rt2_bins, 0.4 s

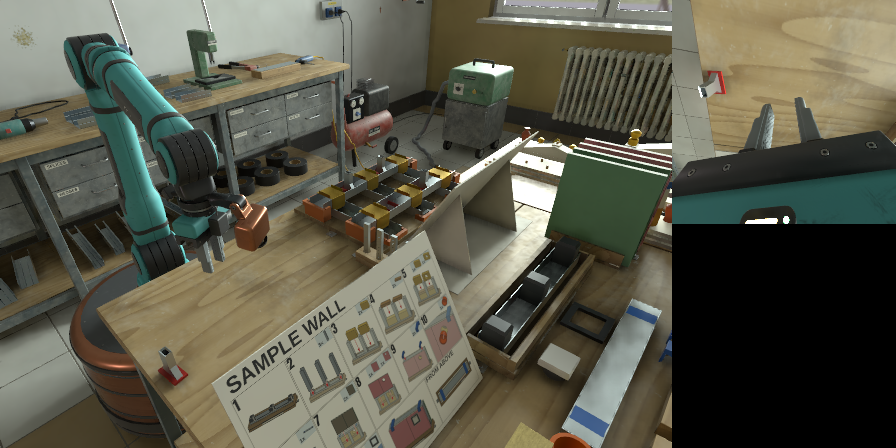R 546 -248 167, 0 1 -100, -6 100 1, 29. Base. Camera 1058 -745 664, -36 76 -53, 91 41 -4

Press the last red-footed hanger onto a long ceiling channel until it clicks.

0 122 54 113 128 128 91 189 128 128 128
